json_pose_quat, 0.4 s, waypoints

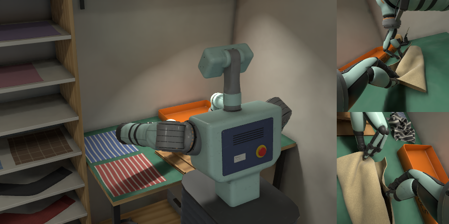R 503 -241 32, -30 -15 -94, 84 42 -34, 0, tips 14 33 105, 19 41 105, 4 37 105. L 475 -132 31, -20 -47 -86, -69 69 -21, 0, tips 12 -34 105, 18 -41 105, 4 -39 106. Base. Camera -899 811 1013, 78 -44 -44, -49 -87 2
{"right": {"position": [0.503, -0.241, 0.032], "rotation": [0.091, -0.518, -0.838, 0.146], "gripper": 0.000, "thumb": [0.014, 0.033, 0.105], "index": [0.019, 0.041, 0.105], "middle": [0.004, 0.037, 0.105]}, "left": {"position": [0.475, -0.132, 0.031], "rotation": [0.183, 0.345, -0.901, 0.188], "gripper": 0.000, "thumb": [0.012, -0.034, 0.105], "index": [0.018, -0.041, 0.105], "middle": [0.004, -0.039, 0.106]}, "base": [0.000, 0.000, 0.000]}

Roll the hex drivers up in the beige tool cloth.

{"right": {"position": [0.504, -0.240, 0.030], "rotation": [0.101, -0.512, -0.837, 0.163], "thumb": [0.016, 0.060, 0.091], "index": [0.015, 0.023, 0.095], "middle": [0.004, 0.029, 0.100]}, "left": {"position": [0.476, -0.132, 0.031], "rotation": [0.194, 0.348, -0.898, 0.185], "thumb": [0.016, -0.063, 0.090], "index": [0.015, -0.022, 0.095], "middle": [0.004, -0.029, 0.100]}}
